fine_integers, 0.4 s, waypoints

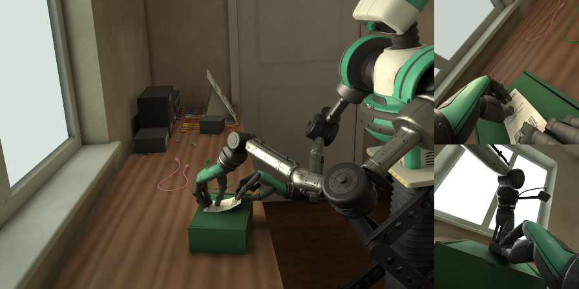R 467 -28 861, 88 20 -43, 47 -16 87, 0, tips 15 40 124, 24 50 126, 7 52 124, -10 43 56, -22 42 51. L 544 -40 848, 0 -1 -100, -90 44 0, 10, tips 15 -34 124, 21 -59 125, 4 -60 125, -12 -60 122, -27 -62 109. Base. Camera 540 1096 1371, -1 -96 -30, -100 3 -5
46653,-2845,86080,16429,15798,12313,0,1485,4033,12438,2407,5032,12558,659,5190,12434,-981,4316,5589,-2178,4157,5061,54440,-3962,84801,16599,-26610,71,1007,1490,-3426,12416,2076,-5914,12540,412,-5952,12531,-1246,-6019,12160,-2747,-6207,10941,0,0,0

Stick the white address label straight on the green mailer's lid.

46675,-2849,86081,16428,15797,12309,0,1480,4118,12443,2406,5332,12658,759,5490,12434,-1005,4265,5576,-2122,4118,5081,54381,-3953,84626,16587,-26596,27,1075,1504,-3420,12493,2080,-5981,12563,413,-6001,12578,-1248,-6012,12162,-2744,-6162,10870,-2,4,-3
